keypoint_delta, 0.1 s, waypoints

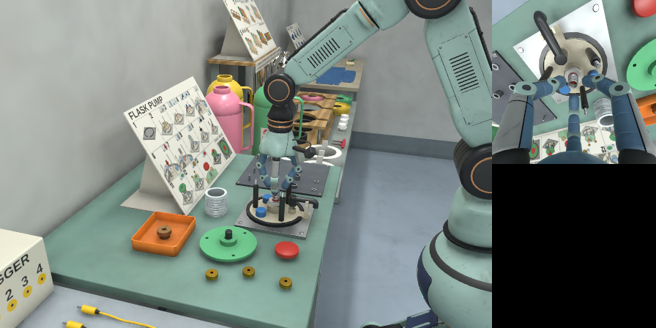R 83 480 935, -1 100 0, -95 -1 -33, 30, tips 0 -22 146, 20 11 147, -20 12 146. Base. Camera 568, 1 41 91, 100 -1 0

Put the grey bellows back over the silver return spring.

R497481500507500501498500499t500500500i501500500m500500500 B500500500
